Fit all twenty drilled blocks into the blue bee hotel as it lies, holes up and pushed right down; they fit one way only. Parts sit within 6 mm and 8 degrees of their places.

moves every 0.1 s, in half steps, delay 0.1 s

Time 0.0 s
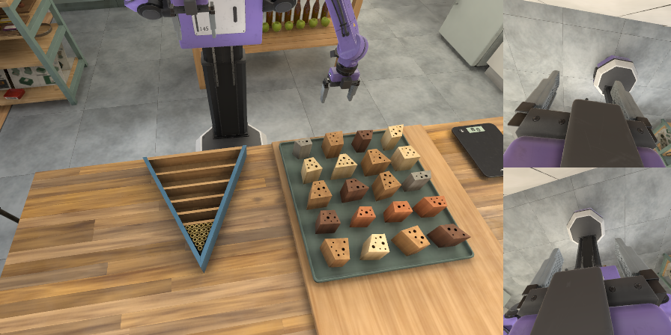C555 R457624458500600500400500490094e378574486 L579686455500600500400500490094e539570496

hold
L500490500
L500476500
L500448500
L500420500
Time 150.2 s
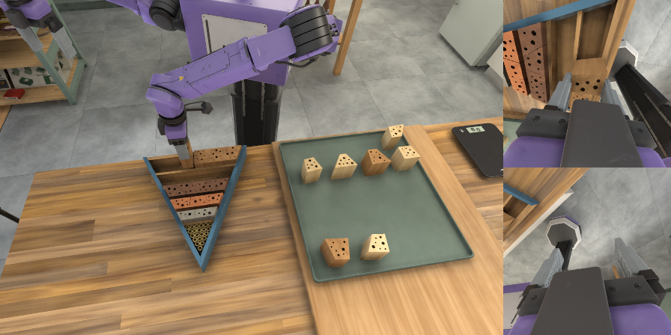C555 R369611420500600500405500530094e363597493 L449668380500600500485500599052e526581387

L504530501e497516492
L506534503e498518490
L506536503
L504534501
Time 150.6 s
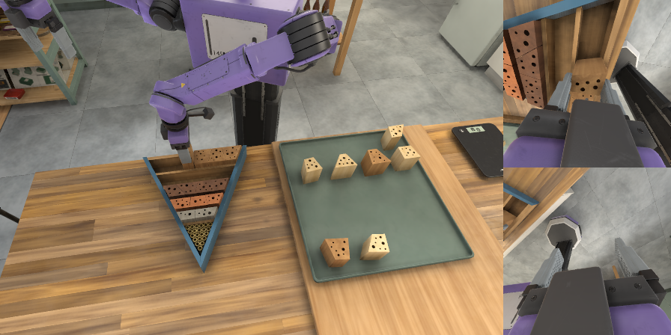C555 R369611420500600500405500530094e363597493 L450673380500600500485500599052e526583385

L503532500
L501528501
L500524500
hold
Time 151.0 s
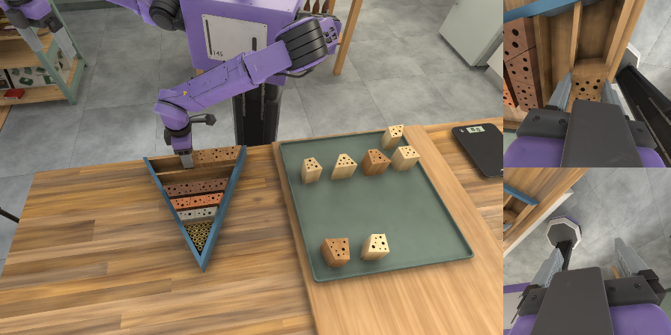C555 R369611420500600500405500530094e363597493 L450679380500600500485500599052e525586385

L500506500
hold
hold
L500502500500500500510
L500502500500500500507
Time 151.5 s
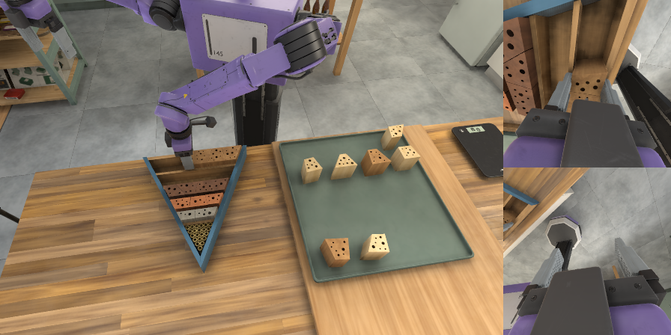C555 R369611420500600500405500530094e363597493 L450680380500600500485500599052e524586384

hold
hold
L501488501
L501470501
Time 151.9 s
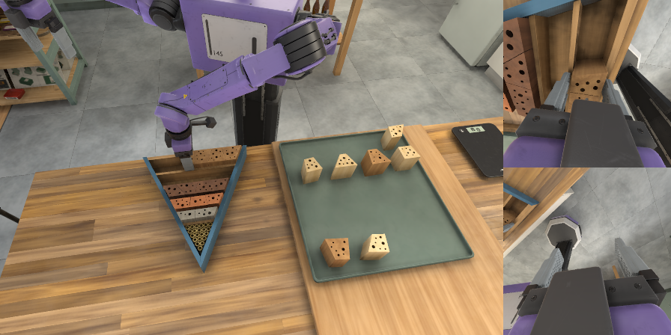C555 R369611420500600500405500530094e363597493 L450680380500600500485500599059e524586385

L508444494500494500500e522472506
L522420485500486500500e536460508
L545420468500464500507e554452509
L574440448500440500500e568452508
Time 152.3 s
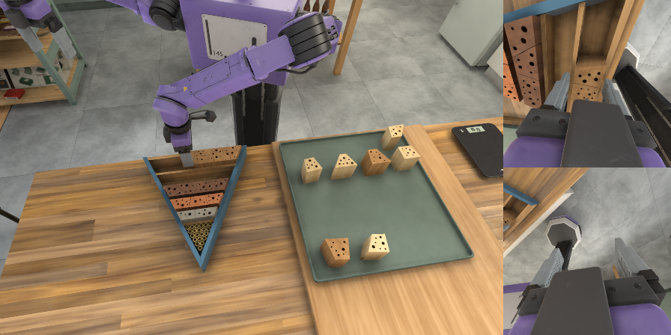C555 R369611420500600500405500530094e363597493 L452670379499600500480500598061e530580386

L597466432500418500500e575456509
L608484423501404499500e576462512
L612492421501398499500e570468512
L612496421501398499500
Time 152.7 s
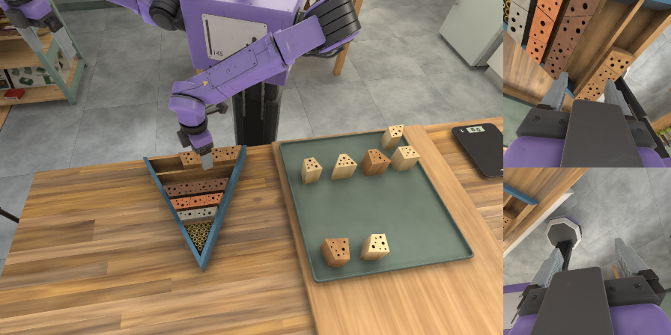C555 R369611420500600500405500530094e363597493 L468664368499600500437500577066e543572388

L611496423500398500500
L611498423500398500500
L611496423501398499500e547484516
L612498421501398499500e542490514
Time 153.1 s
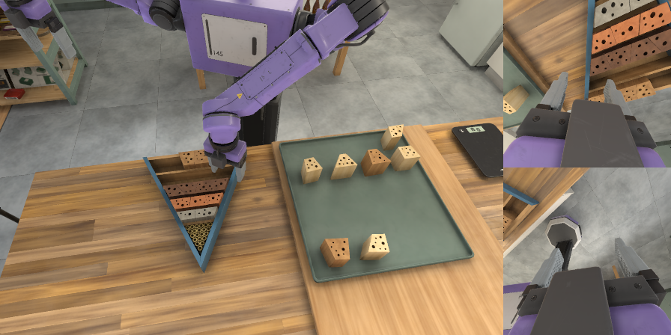C555 R369611420500600500405500530094e363597493 L485663356499600500406499533066e551569390

L611500420500398497500e536492511
L611500420499398499500
L611500423499398499500
L611500423500398500500
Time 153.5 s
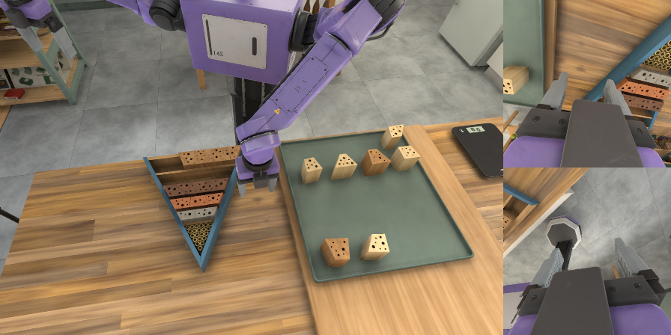C555 R369611420500600500405500530094e363597493 L504663342500600500404500472066e558567392

L611502423500400500500e514508497
L610502421500400500500e512514490
L610504421500400497500e508518485
L610504421500398497500e503524481
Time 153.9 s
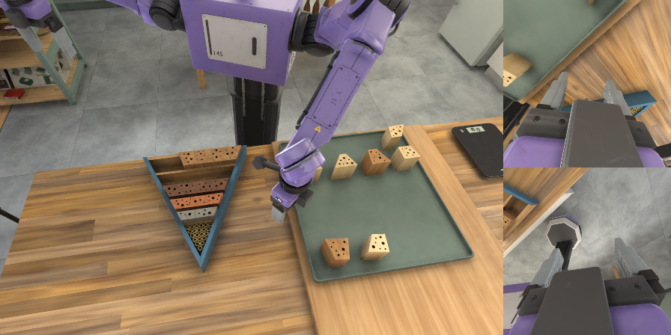C555 R369611420500600500405500530094e363597493 L524664328499600500438500421066e561568392

L611506423499408499500
L611506423499422499500
L599512430499446499500
L575518447499470499500
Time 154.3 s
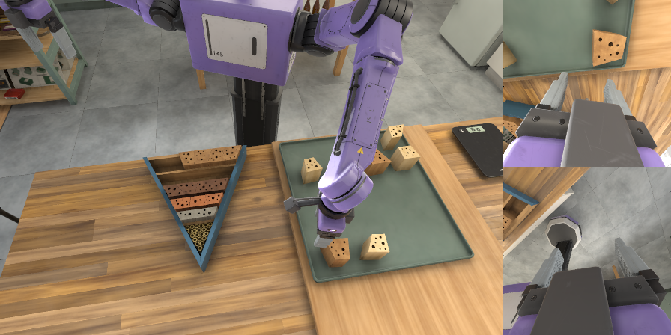C555 R369611420500600500405500530094e363597493 L545665313500600500496500400066e562576386

L547520467
L522512485
L507504495
hold
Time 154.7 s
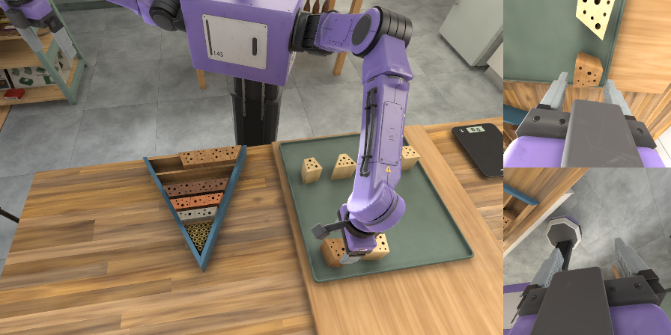C555 R369611420500600500405500530094e363597493 L554667307500600500504500400066e563580384

hold
hold
L500510500
L500520500
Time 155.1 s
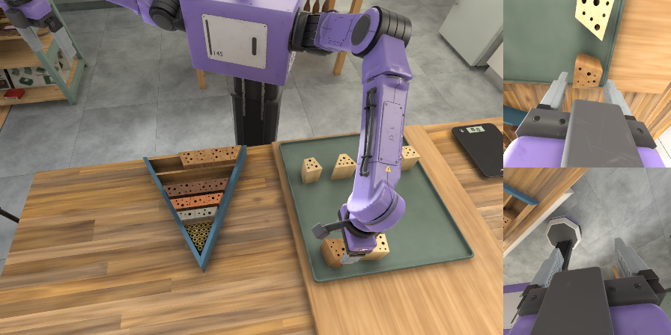C555 R369611420500600500405500530094e363597493 L554667307500600500504500400066e563580384

L500530500
L499532499
L499530499
L500524500
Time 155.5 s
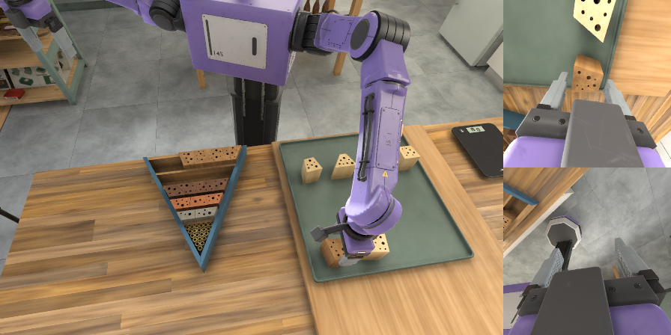C555 R369611420500600500405500530094e363597493 L553672307500600500504500400066e563582382

L500516500
L500510500
hold
L500502500500500500460
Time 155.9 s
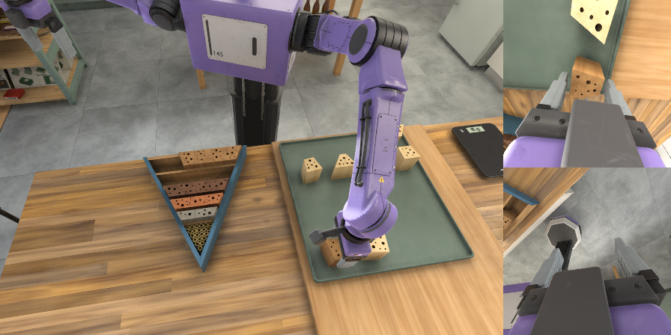C555 R369611420500600500405500530094e363597493 L554675307500600500504500400066e562583382

L500500500500500500460
L500500500500500500460
L500500500500500500490
L500496500500500500490
L500480500500500500490
